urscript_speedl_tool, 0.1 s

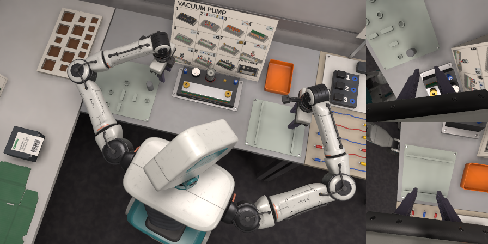R 430 1285 409, 0 100 0, 24 0 97, 56. L -82 1300 612, 0 100 1, 45 -1 89, 44. Base. Camera 2267, 0 96 29, 100 1 0

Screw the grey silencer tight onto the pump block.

speedl(in_tool([0.000, 0.000, 0.000, 0.00, 0.00, 0.00]), a=5) # right
rq_move(143) # right
speedl(in_tool([0.120, -0.088, 0.022, 0.02, -0.06, -0.66]), a=5) # left
rq_move(167) # left
set_base([0.000, 0.000, 0.00])
